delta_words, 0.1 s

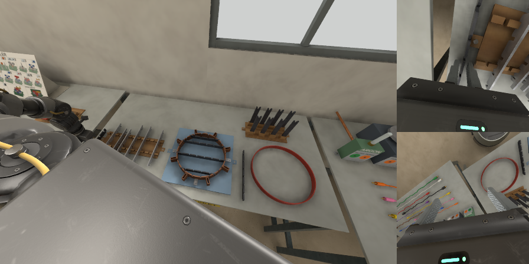R 596 231 6, 0 100 0, -87 0 50, 110. L -598 671 416, -1 100 0, 98 1 -21, 19. Base. Head 30 53. Camera 692, 0 80 60, 100 0 0

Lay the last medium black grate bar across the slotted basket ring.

R right 0 L right 0 close 19 B500500500
